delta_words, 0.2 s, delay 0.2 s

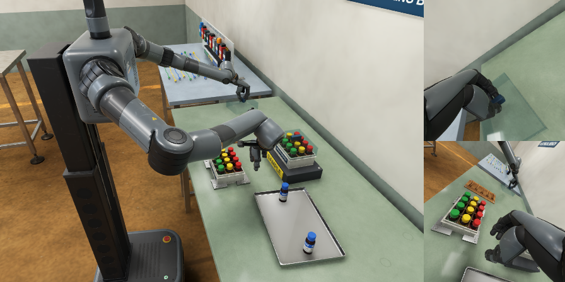R 158 664 847, -1 100 0, 2 0 100, 34, tips 17 22 124, 26 72 125, 6 72 125, -13 40 66. L 176 737 1550, 1 100 -1, -89 0 -45, 8, tips 17 -33 123, 24 -58 124, 6 -58 124, -13 -40 62. Base. Camera 797, 0 56 83, 100 1 0

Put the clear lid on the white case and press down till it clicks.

R right 0 close 1t500500500i500500500m500500500r500500500 L left 3 up 58 near 11 cw 2 close 8t504472487i499516493m500516492r500499496
